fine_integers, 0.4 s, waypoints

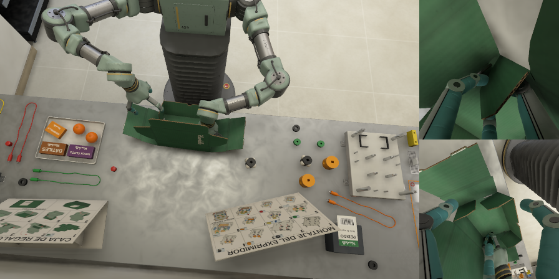R 468 -160 168, 1 21 -98, -58 80 17, 112, tips 0 -64 146, 55 32 147, -55 32 147. L 563 87 20, 22 -1 -98, 96 -16 21, 0, tips 0 7 146, 9 -4 145, -6 -2 146. Base. Camera 912 103 1149, -30 0 -95, -7 100 2
46775,-16018,16792,-9299,29076,3097,11156,0,-6389,14635,5523,3201,14663,-5519,3163,14657,56275,8692,1988,22689,19358,2362,0,0,718,14592,875,-399,14458,-600,-203,14577,0,0,0

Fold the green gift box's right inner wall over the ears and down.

44893,-24353,15356,-4437,30432,4044,11152,0,-6437,14673,5525,3178,14687,-5469,3141,14701,56268,8783,916,22764,19479,2213,28,0,-352,14035,-445,275,13841,693,413,13770,16,1,1
